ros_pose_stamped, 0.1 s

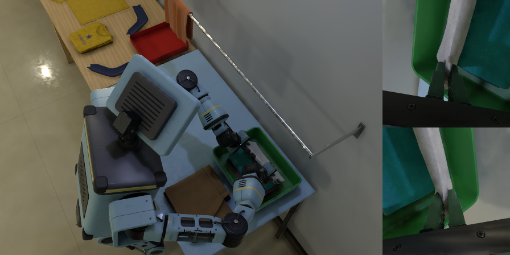R 658 -75 134, 60 16 -78, 75 21 63, 8. L 604 114 130, 60 16 -78, -76 -20 -62, 7. Base. Camera 108 -732 1730, 14 53 -84, 97 -26 -1
right_pose: {position: {x: 0.6577, y: -0.0749, z: 0.1344}, orientation: {x: 0.571, y: 0.751, z: 0.263, w: 0.203}}
right_gripper: {position: 0.0077}
left_pose: {position: {x: 0.6037, y: 0.1138, z: 0.1303}, orientation: {x: -0.749, y: 0.576, z: -0.200, w: 0.260}}
left_gripper: {position: 0.0075}
base: {forward: 0.0000, left: 0.0000, turn_left: 0.000}

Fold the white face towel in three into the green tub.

right_pose: {position: {x: 0.6478, y: -0.0779, z: 0.1210}, orientation: {x: 0.577, y: 0.758, z: 0.240, w: 0.184}}
right_gripper: {position: 0.0058}
left_pose: {position: {x: 0.5940, y: 0.1119, z: 0.1178}, orientation: {x: -0.756, y: 0.582, z: -0.182, w: 0.238}}
left_gripper: {position: 0.0064}
base: {forward: 0.0000, left: 0.0002, turn_left: 0.000}
